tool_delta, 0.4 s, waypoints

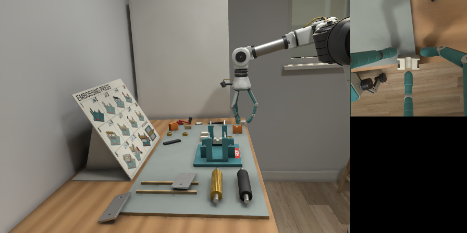R 286 350 1341, 0 100 0, 72 0 69, 45, tips 0 -29 199, 25 14 199, -25 14 200. Base. Camera 379, -1 23 97, 100 6 0

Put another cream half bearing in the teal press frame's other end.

R500500506500500500499t500501500i499499500m501499500
